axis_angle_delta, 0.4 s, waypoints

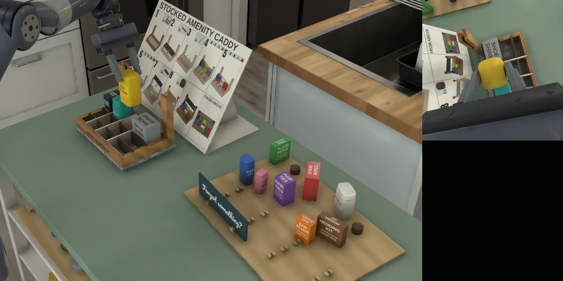R 644 215 198, 0 -50 -87, -100 0 0, 45. Base. Camera -35 -974 963, 51 63 -59, 78 -62 0

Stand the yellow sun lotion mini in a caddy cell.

position: 0.1 0.0 -4.1; gripper: 4.3
base: 0.0 0.0 0.0
